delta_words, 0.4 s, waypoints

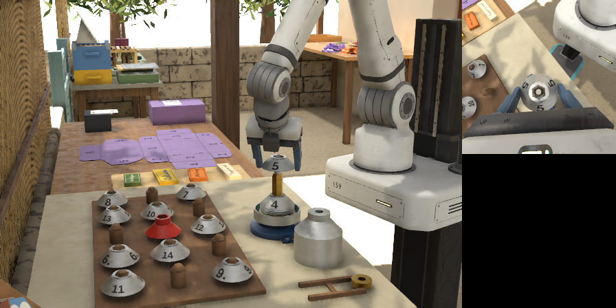R 102 362 1209, 14 87 47, 96 0 -29, 76. Camera 511, 0 27 96, 100 1 0

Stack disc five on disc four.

R down 28 away 2 close 10
